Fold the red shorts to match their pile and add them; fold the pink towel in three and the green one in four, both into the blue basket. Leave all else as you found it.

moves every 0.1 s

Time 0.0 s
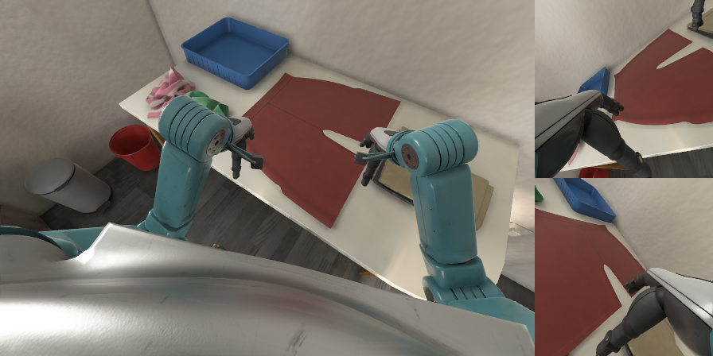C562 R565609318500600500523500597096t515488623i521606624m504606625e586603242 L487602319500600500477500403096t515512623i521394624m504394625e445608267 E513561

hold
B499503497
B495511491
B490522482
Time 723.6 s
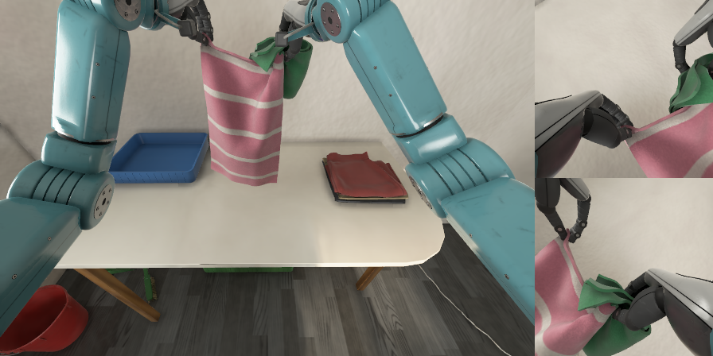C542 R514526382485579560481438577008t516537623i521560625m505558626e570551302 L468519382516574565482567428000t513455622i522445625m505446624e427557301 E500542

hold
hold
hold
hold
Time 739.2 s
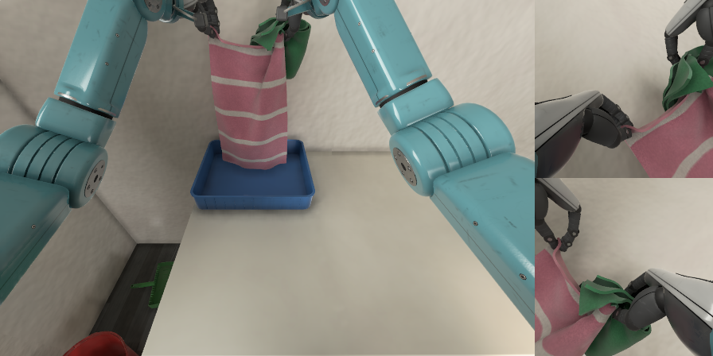C542 R515518400485577562482436575008t516537623i521560625m505558626e557538301 L469518401516574566482568429000t513455622i522445625m505446624e431545301 E500542

R501501517501500500500e495482498 L501501517501500500500
R500500515e495481496 L501501515
R501499514502500500500e492481497 L501500513501500500500
R500500512e490483495 L501500512
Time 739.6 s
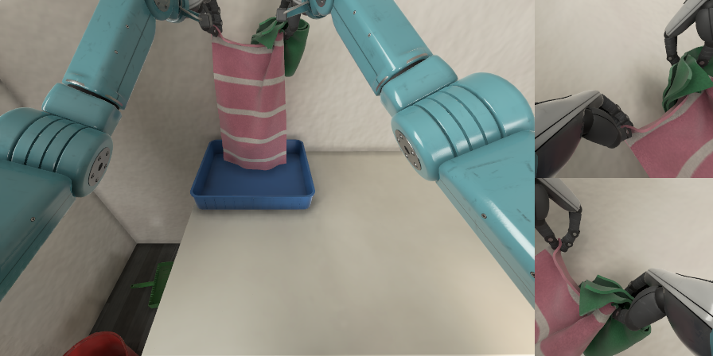C542 R515518407485576563481435574008t516537623i521560625m505558626e554530299 L470518407517573566482568429000t513455622i522445625m505446624e436539301 E500542

R501500510501500501500 L500501510501499500500
R500500508501500501500 L500501508
R500501506 L500501506501500500500
R500501504502500500500i498474488 L500500504
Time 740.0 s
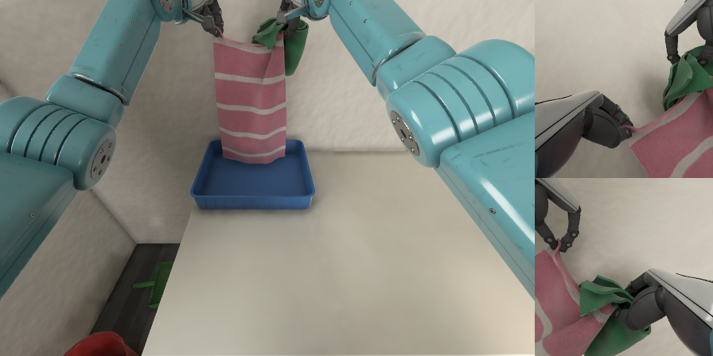C542 R515519410484575564482434573008t516537623i521560625m505558626e548523297 L470519410517572567482569430000t513455622i522445625m505446624e439536301 E500542

R500500503 L500500503501500499500
R501501502 L501501502
R499501500m499484492e503504502 L500503500
R500503500e511510504 L499503499
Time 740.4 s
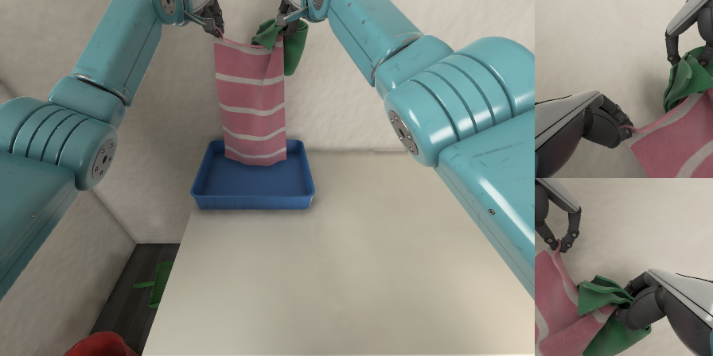C542 R515519411484574565482433572008t516537623i523560626m504558626e548523297 L470519411517572568483570430000t513455622i522445625m505446624e439536301 E500542

R501505500e513511504 L500504499
R501506499m502484492 L500505499
R500504497i496474488 L500504498
R500507497 L500507498
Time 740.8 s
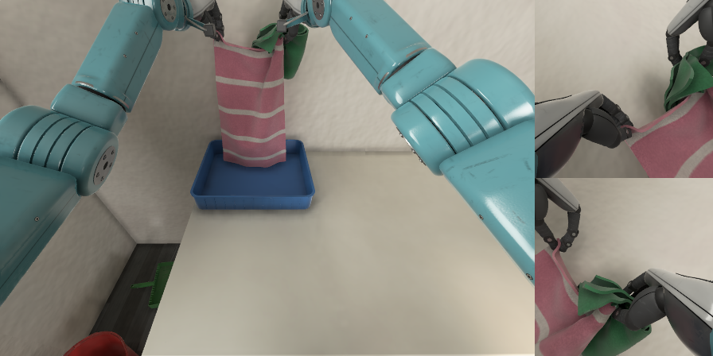C542 R515521410484574565482433572007t516537623i523560626m503558626e553527299 L470521410517572568483570430000t513455622i522445625m505446624e438539302 E500542

R500507499t504536481 L500507499
R500506497499500500500i497473487e511506502 L500507497
R500506494m501484492 L500506494499500501500
R500506492499500500500 L500506492498500501500
